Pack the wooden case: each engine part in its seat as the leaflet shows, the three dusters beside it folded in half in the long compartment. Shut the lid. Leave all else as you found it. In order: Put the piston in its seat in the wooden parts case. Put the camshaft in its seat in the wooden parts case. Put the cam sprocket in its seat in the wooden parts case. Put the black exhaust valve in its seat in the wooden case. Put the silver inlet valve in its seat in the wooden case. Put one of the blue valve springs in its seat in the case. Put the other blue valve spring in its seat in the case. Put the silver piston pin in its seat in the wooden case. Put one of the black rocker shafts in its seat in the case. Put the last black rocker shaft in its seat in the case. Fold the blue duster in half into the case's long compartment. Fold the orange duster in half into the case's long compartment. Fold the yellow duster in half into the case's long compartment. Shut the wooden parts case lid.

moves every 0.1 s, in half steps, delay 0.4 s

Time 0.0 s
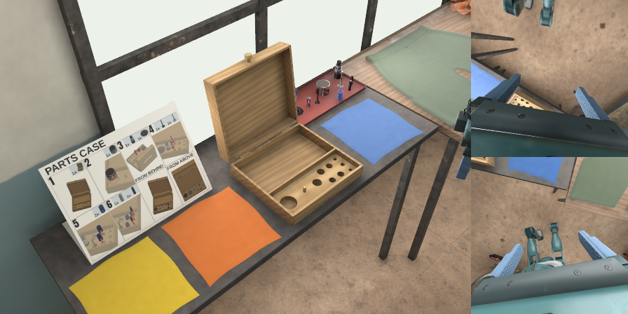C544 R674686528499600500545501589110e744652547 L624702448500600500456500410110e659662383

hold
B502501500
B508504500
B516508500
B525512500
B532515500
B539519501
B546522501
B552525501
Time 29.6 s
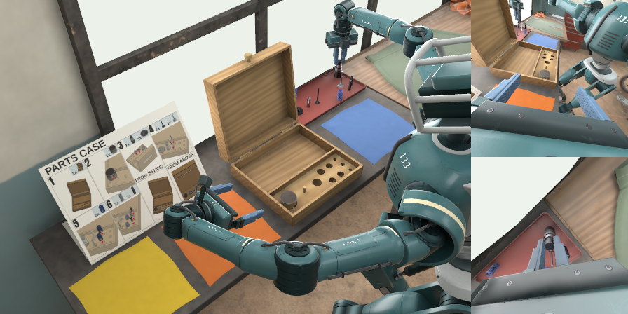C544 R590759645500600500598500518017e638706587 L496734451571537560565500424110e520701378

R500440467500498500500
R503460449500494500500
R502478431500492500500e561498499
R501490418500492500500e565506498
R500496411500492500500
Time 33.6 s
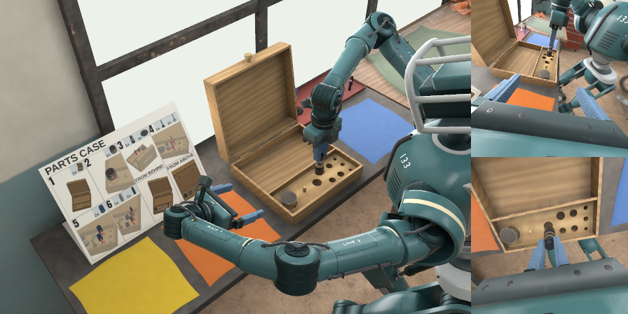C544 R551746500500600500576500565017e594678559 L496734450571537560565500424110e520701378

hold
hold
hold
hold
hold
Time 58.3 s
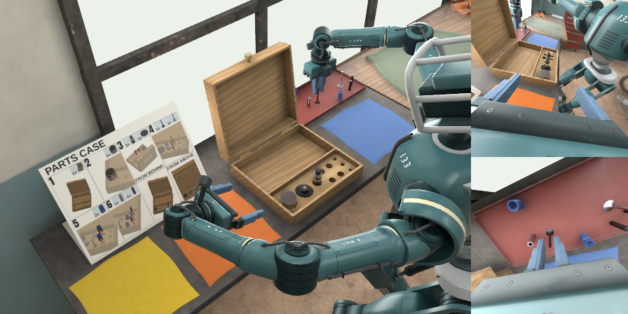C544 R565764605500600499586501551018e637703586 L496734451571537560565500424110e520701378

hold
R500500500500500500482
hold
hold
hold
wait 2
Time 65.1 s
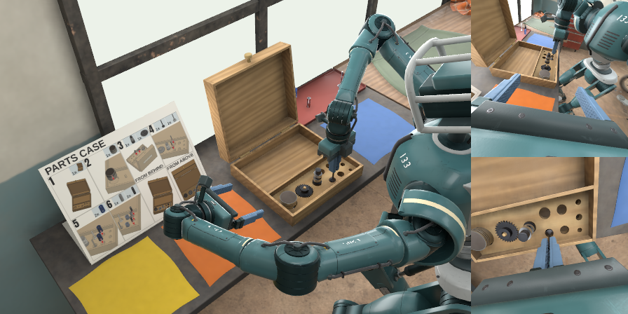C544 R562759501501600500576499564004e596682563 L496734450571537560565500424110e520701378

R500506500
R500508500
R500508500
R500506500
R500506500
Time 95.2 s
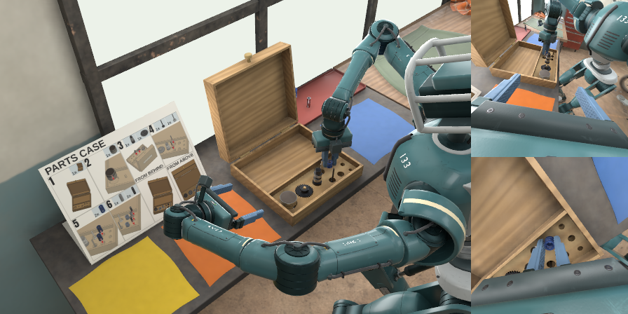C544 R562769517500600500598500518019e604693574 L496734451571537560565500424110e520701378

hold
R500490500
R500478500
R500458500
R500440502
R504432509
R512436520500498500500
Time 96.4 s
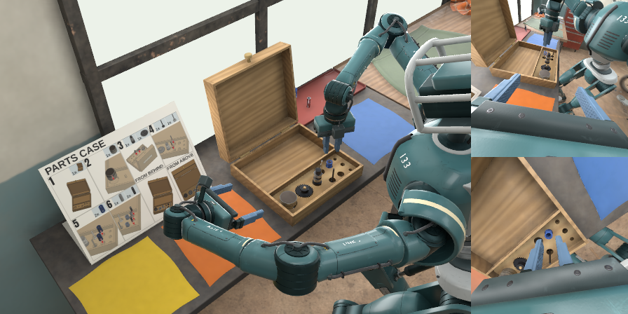C544 R563754519500600500598500519025e611687575 L496734450571537560565500424110e520701378

R545498581502486500503
R545496581502486500500
R543496580502486500500
R531498580500486500500e569530502
R517502580500486500500
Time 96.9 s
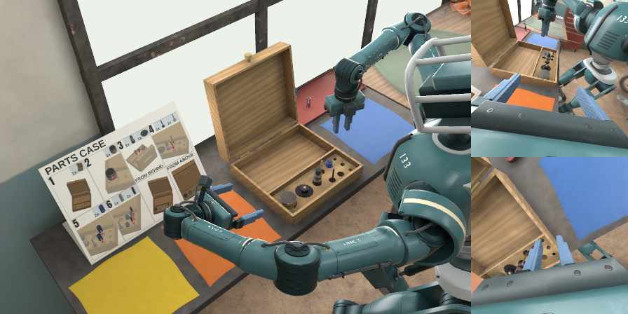C544 R574750537500600499595500530028e632693584 L496734451571537560565500424110e520701378

R492506579502488500500
R471510576502492500500
R455510575502492500500
R449512574502492500500
R447512575500492500500
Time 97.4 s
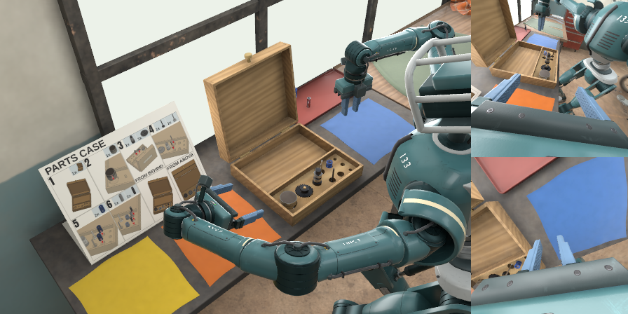C544 R583749558499600499591501542031e652703586 L496734450571537560565500424110e520701378

R445512575500492500500
R445512575502492502500e451486499
R444512573502492502500
R444512573502494502500
R445512575500494500500
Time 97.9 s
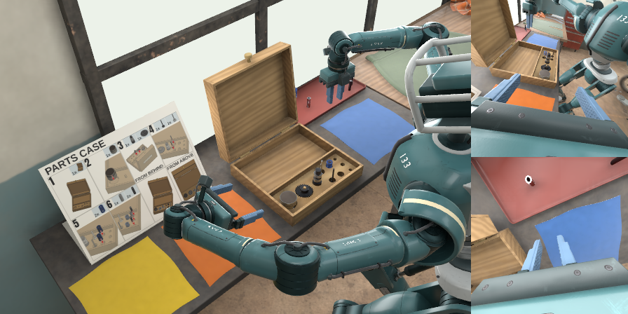C544 R574752576500600500587500549031e647703586 L496734451571537560565500424110e520701378

R443512576500492500500
R444514573500492502500
R449520564502494502500
R453526555502496502500
R463530541
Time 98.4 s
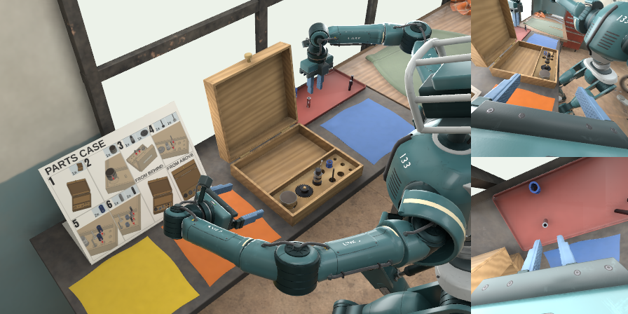C544 R560755596500600500584500554031e632701586 L496734451571537560565500424110e520701378

R474530527
R484520515
R491510506
hold
hold
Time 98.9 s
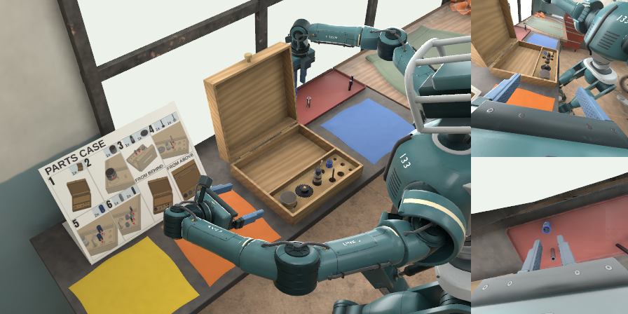C544 R547761614500600499581500559031e615705582 L496734451571537560565500424110e520701378

hold
hold
hold
hold
hold
hold
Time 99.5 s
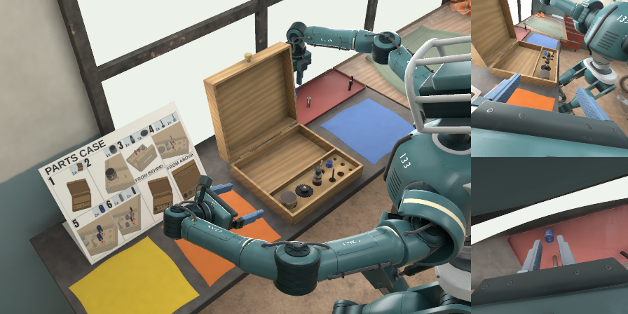C544 R545764616500600500581500559031e611706581 L496734451571537560565500424110e520701378

hold
R500504500
R498510502
R498520502500498500500
R498526500
R500526500
R500520500
R500512500
R500506500
hold
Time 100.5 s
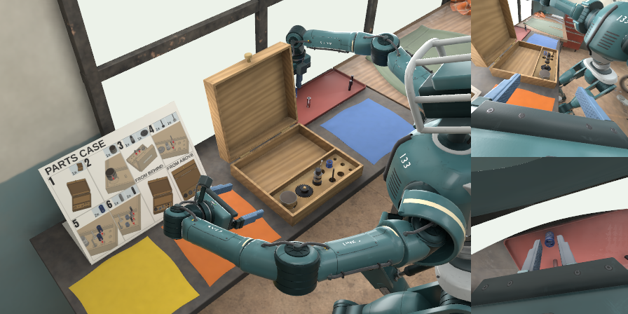C544 R545767616500600500580500560031e611708581 L496734451571537560565500424110e520701378

hold
hold
R500500500500500500479
hold
hold
hold
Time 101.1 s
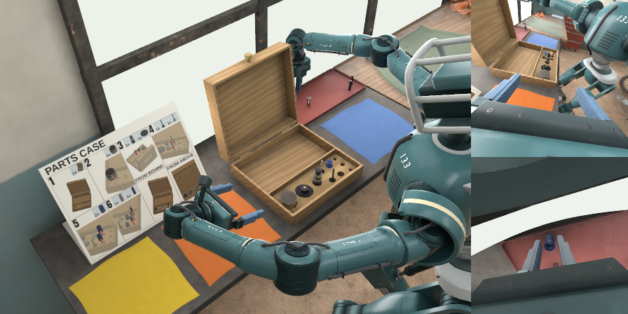C544 R545770616500600500580500560031e611709581 L496734451571537560565500424110e520701378

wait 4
R500492498
R502478498
R504458497
R507442495e510468500
R513436483
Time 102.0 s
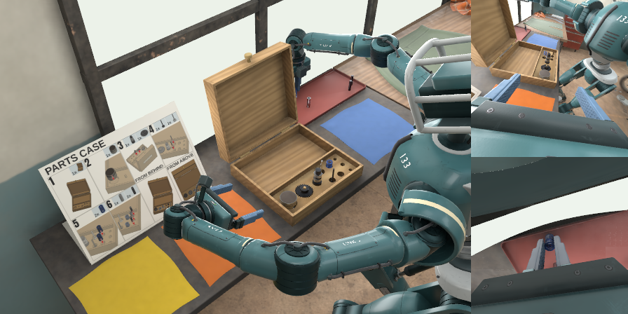C544 R545770616500600500580500560019e611709581 L496734451571537560565500424110e520701378

R523442469500502500500
R536460453500504500500
R546478441500506500500
R553490431498508498500
R556496427498508498500
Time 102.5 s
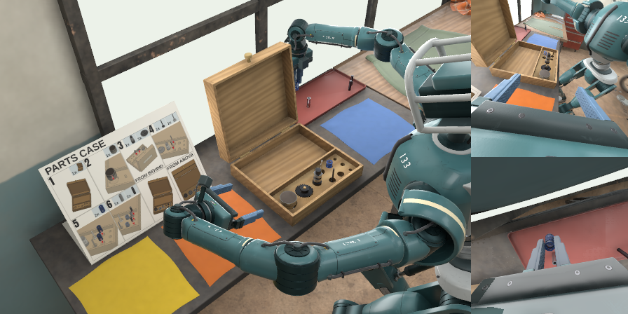C544 R546759614499600500580500560019e614703582 L496734451571537560565500424110e520701378

R555496425498508498500
R556496427500508498500
R554496427500508498500e555502502
R554498427498508500500e553504501
R555496425498508500500
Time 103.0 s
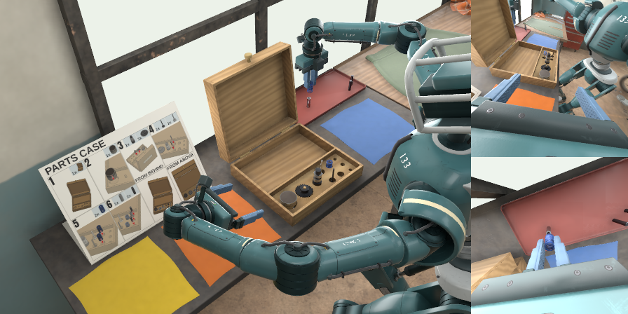C544 R558753599500600501583500555019e632701585 L496734451571537560565500424110e520701379

R555496425498508498500
R553496425498508498500
R550496426498508498500
R537498422500510498500
R520500419500510498500
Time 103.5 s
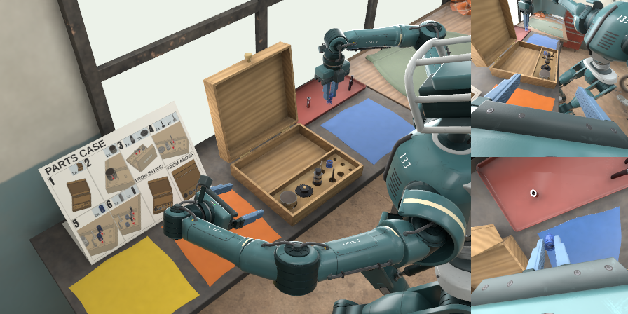C544 R572752579499600501587500549019e647702586 L496734451571537560565500424110e520701379

R499500417500510500500e469474499
R486500413498512500500e449464497
R480500410498512500500e436460495
R478502411498512500500e427460491
R476502411498512500500
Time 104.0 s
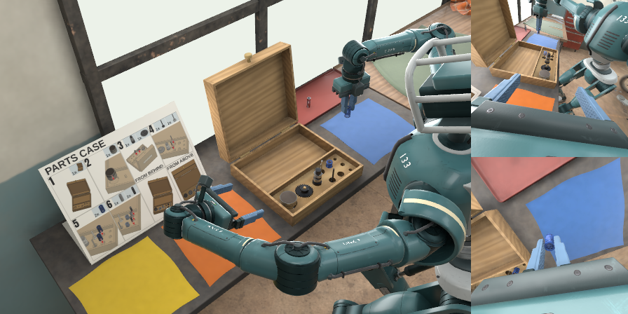C544 R583751561500600501591500543019e652704586 L496734451571537560565500424110e520701379

R476502411498512500500
R476502411498512500500
R476502411500512500500e412460463
R476502413500512500500e415460457
R477506417498512500500e420468454
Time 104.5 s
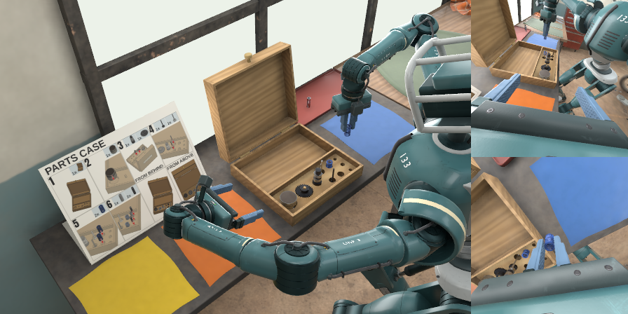C544 R578751538500600501595500533019e634693584 L496734451571537560565500424110e520701379

R482522436498510500500
R490540459
R495546483
R499540494
R500526500
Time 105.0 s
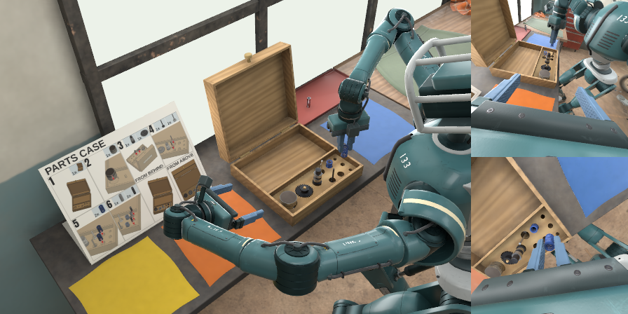C544 R571752513501600501598499521019e612684574 L496734450571537560565500424110e520701378

R500512502
hold
R500500500
hold
hold
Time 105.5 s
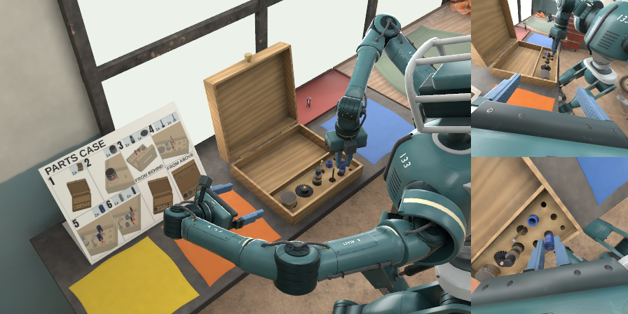C544 R570762507501600500598499519019e603686571 L496734451571537560565500424110e520701379

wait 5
R498502500
R496504499
R496506499
R498506500
R500506500
R500506500
R500506500
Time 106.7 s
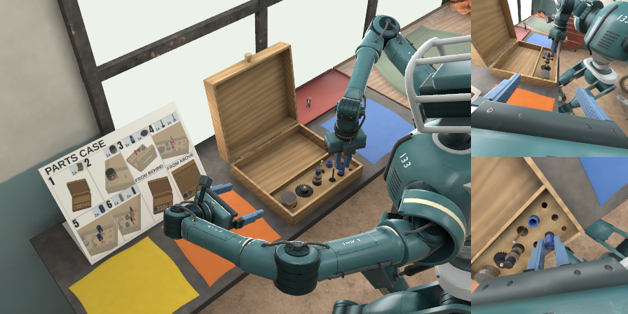C544 R570763507501600500598499519019e603687571 L496734451571537560565500424110e520701378

R500506500
R500506500
R500506500
R500500500
hold
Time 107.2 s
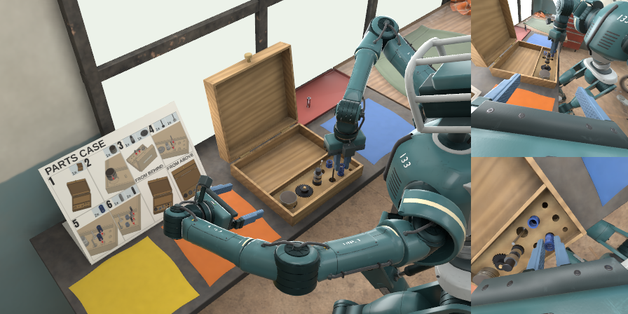C544 R569764507501600500598499519019e602688571 L496734451571537560565500424110e520701378

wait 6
R502498502
hold
hold
R500502500
R500504500
R500504500
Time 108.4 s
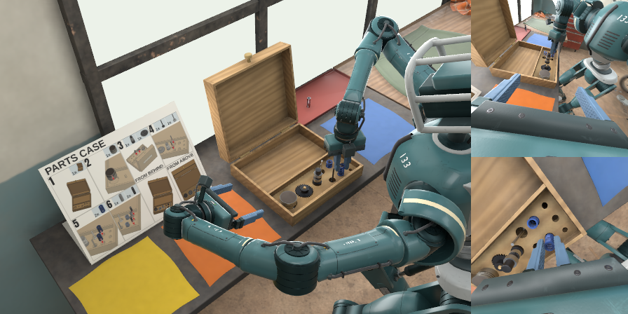C544 R570765507501600500598499519019e602688571 L496734451571537560565500424110e520701378

R500504500
R500506500
R500506500
R500506500
R500506500
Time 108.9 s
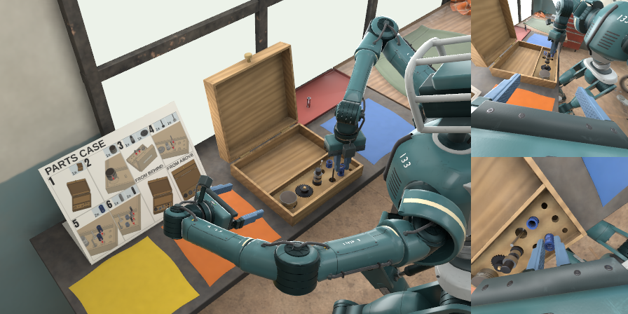C544 R570765508501600500598499519019e602688571 L496734451571537560565500424110e520701378

R500508500
R500508500
R500508498
R500506498
R500506500
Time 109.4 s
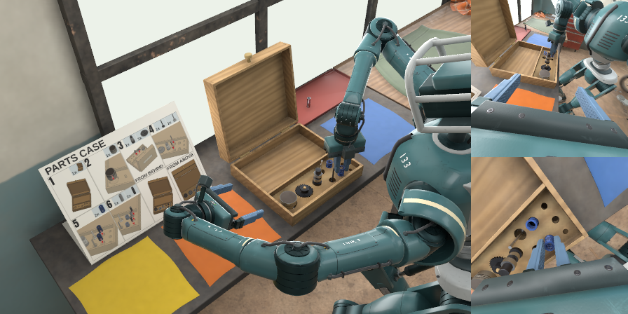C544 R570767508501600500598499519019e601689571 L496734451571537560565500424110e520701378

R500506502
hold
R500504500
hold
R500504500
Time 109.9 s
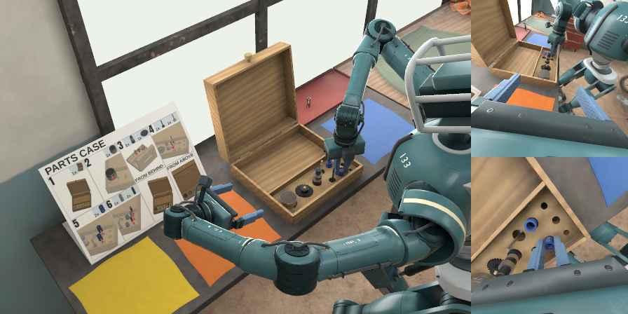C544 R570769507501600500598499519019e601690571 L496734450571537560565500424110e520701378

R500500500
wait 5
R500500500500500500510
R500500500500500502506
hold
hold
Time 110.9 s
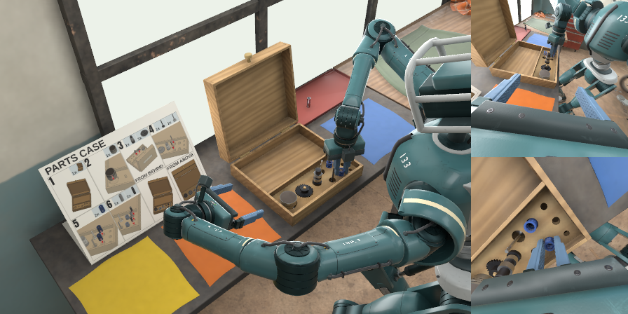C544 R570769508501600500598499519019e601690571 L496734451571537560565500424110e520701378

hold
hold
R500490500
R500478500
R500456500
R500438502
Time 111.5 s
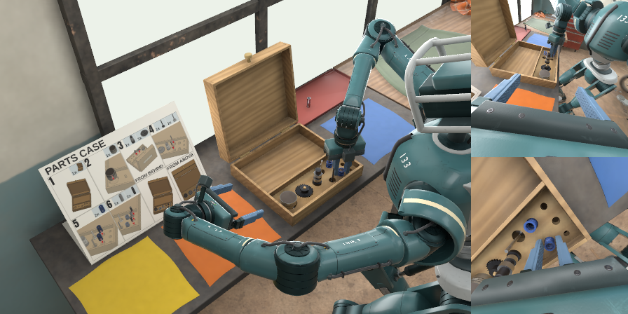C544 R570769507500600500598500519025e601690571 L496734451571537560565500424110e520701378

R502430510
R504432522
R510450545500494498500
R516472566500488498500e570510536
R521488582500486500500e582522540
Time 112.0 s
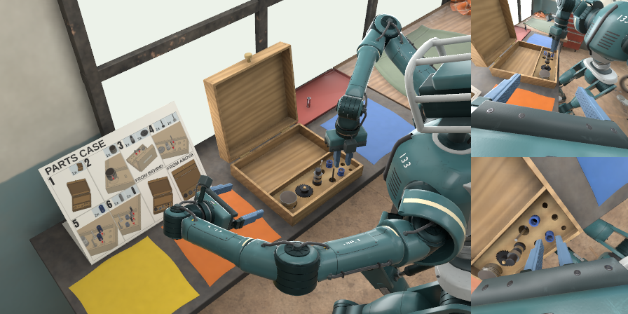C544 R570759508500600500598500519025e604687571 L496734450571537560565500424110e520701378

R524494589500486500500e588532539
R525498593500486500500e590540534
R525500593502486500500e586540527
R525500593502486498500
R521498592502486498500
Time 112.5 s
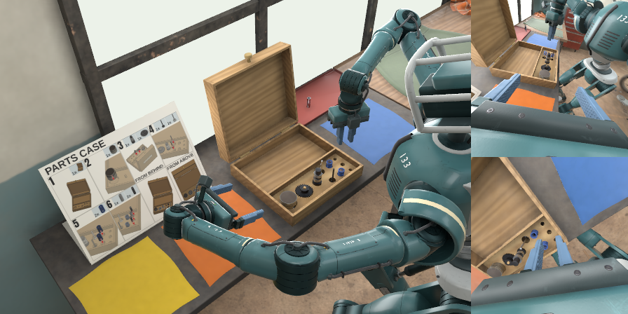C544 R574749523500600500596500527025e620687579 L496734451571537560565500424110e520701378

R513500591500486500500
R502502591500488500500
R484508588502490500500
R467510585502494500500
R456512583502496500500e484496501
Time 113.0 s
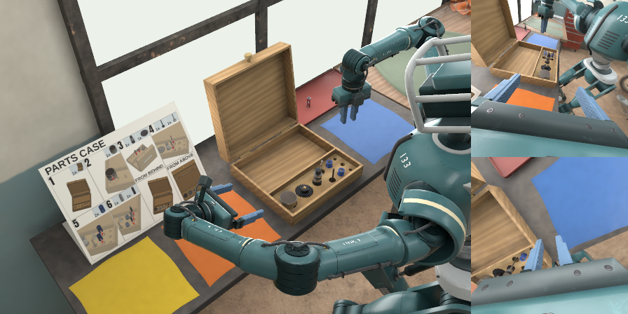C544 R580749547500600499592500539025e643698585 L496734451571537560565500424110e520701378

R454514584502496500500e476492500
R452514582502494500500
R452514582500494500500
R450514582500496502500
R450516580502496502500
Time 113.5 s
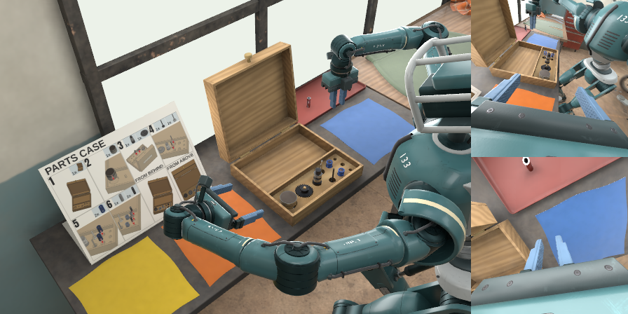C544 R574751570501600499589500545025e647703586 L496734451571537560565500424110e520701378

R454522571502496502500
R462530560502496502500
R471536540
R480536522
R488526510
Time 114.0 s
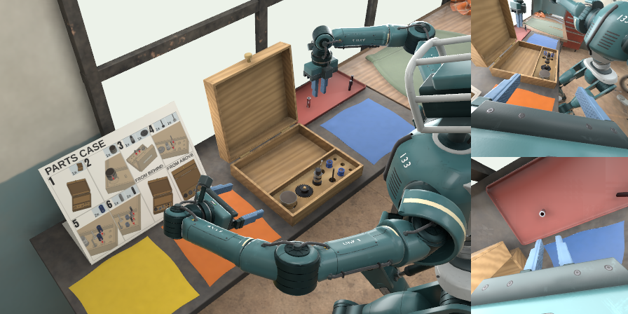C544 R562755592501600499587500549025e637702586 L496734451571538560565500424110e520701378

R495512505
R498504500
hold
hold
hold
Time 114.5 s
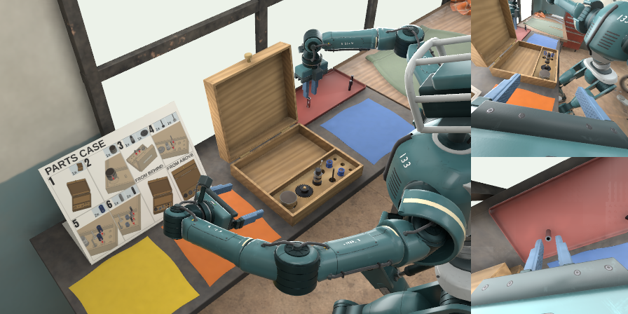C544 R557763600500600500586500550025e630704586 L496734451571537560565500424110e520701378

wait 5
R498506500e496494499
R498516500
R498524500
R498528498
R498520498
R500510500
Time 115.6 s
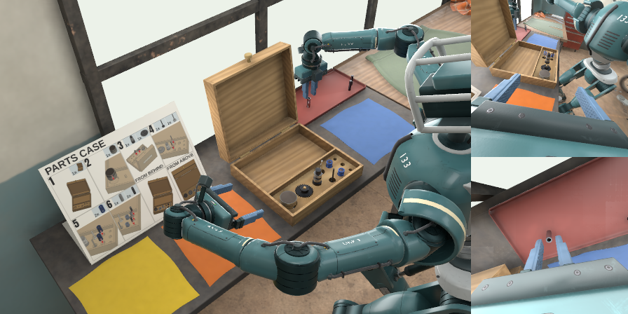C544 R557764600500600500586500550025e630704586 L496734451571537560565500424110e520701378

hold
R500502500
hold
hold
R500500500500500500475
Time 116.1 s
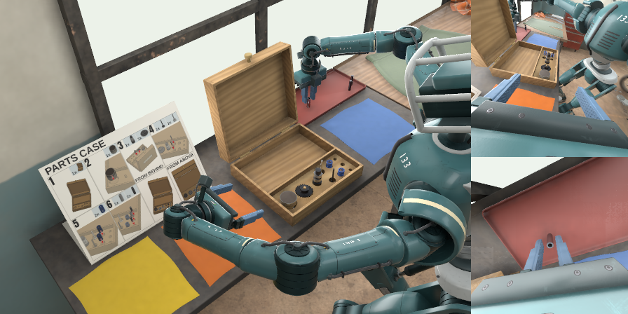C544 R556769600500600500586500550025e629706586 L496734451571537560565500424110e520701378

hold
hold
hold
hold
hold
hold
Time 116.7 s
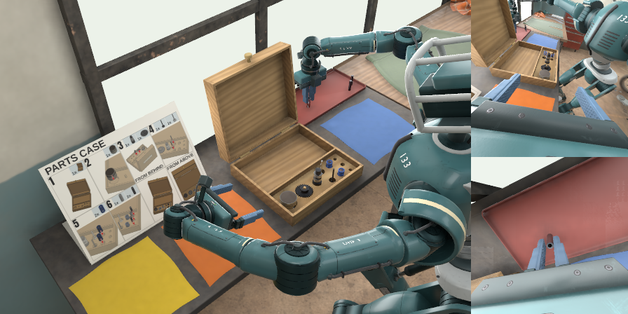C544 R556769600500600500586500550013e629706586 L496734451571537560565500424110e520701378

hold
R502490500
R502478498
R503460495
R507446493
R513440481500498500500
R521446468
R530464452500494498500
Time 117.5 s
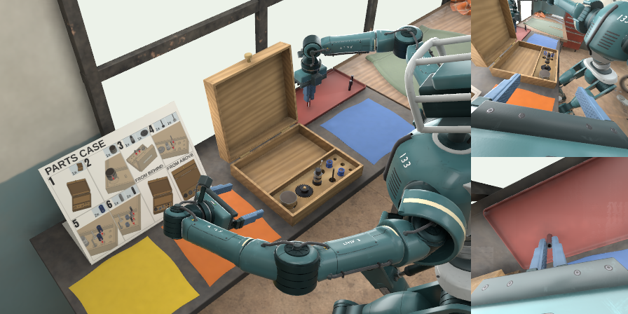C544 R556767600500600500586500550012e629705586 L496734451571537560565500424110e520701378

R539480438500492498500
R544492429500490500500
R546494427498490500500e543500500
R546494427498492498500
R546494427498492498500
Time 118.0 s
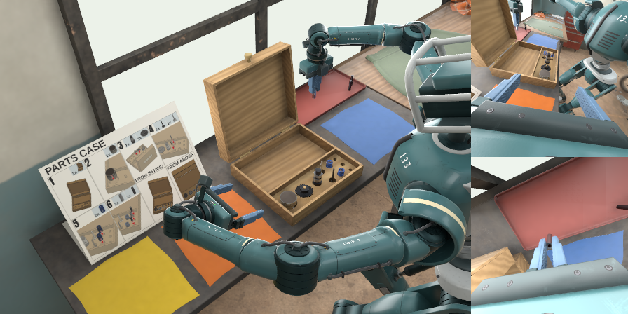C544 R560755594500600500586500552012e635702586 L496734451571537560565500424110e520701378

R545496425500490500500
R545496425500490500500
R541496425500492498500
R531496423498492498500
R514498420e484482499
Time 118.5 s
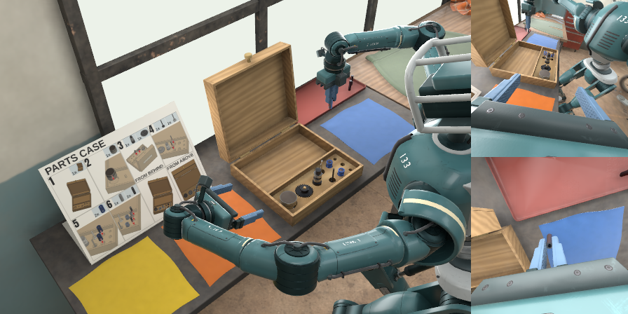C544 R572752574500600500581500559012e646703586 L496734450571537560565500424110e520701379

R499500417e461472497
R487502417e444466496
R483502416
R481502416
R480502414
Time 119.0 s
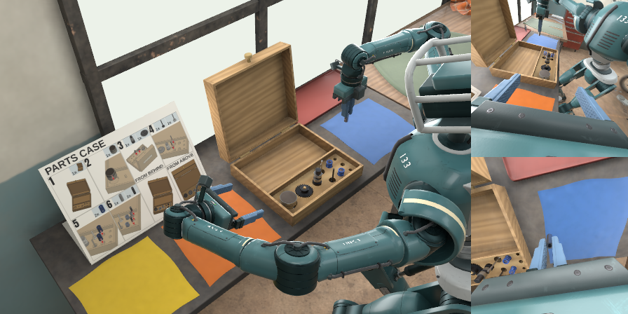C544 R581751553500600500576500565012e648702586 L496734451571537560565500424110e520701379

R481502416
R481506420e424468471
R485522440e438480475
R491538461
R495544483
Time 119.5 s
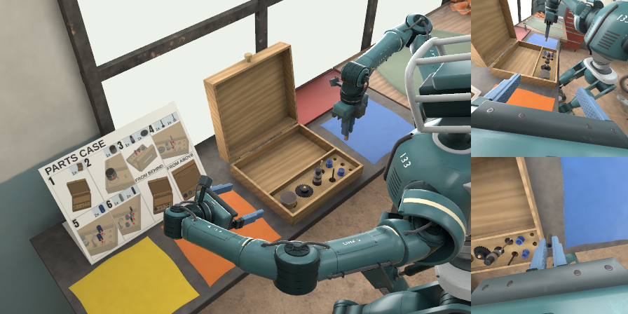C544 R576752531501600500576499565012e629693583 L496734451571537560565500424110e520701379

R499538496
R500524500
R500512500
hold
hold
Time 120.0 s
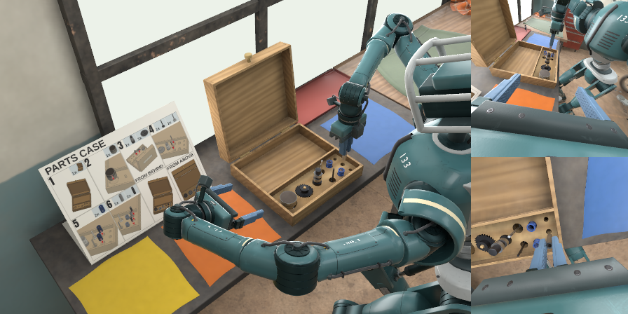C544 R573758517501600500576500565012e614690578 L496734451571537560565500424110e520701378

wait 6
R498504500
R498508500
R498508500
R500506502
hold
